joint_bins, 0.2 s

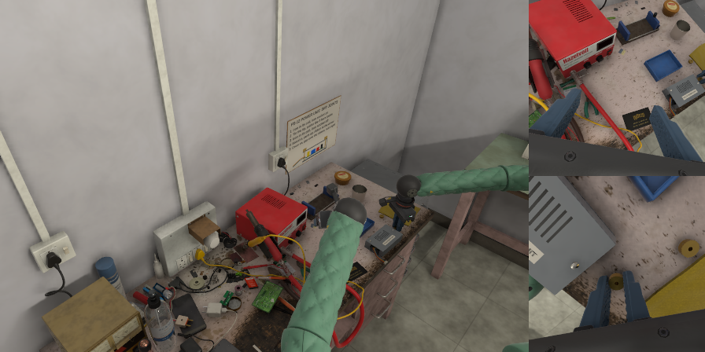R joints 63 41 -80 99 -112 85 -14, 767 -171 18, 1 0 -100, 94 -33 1, 17. L joints 63 66 -61 126 63 -62 -149, 731 257 295, 58 -34 -74, -50 -86 0, 84. Torso joints 685. Base. Camera 133 910 1095, 67 -45 -59, -56 -83 0

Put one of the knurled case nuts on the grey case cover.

132 128 129 131 131 132 123 25 128 128 128 128 128 128 128 195 128 128 128 128
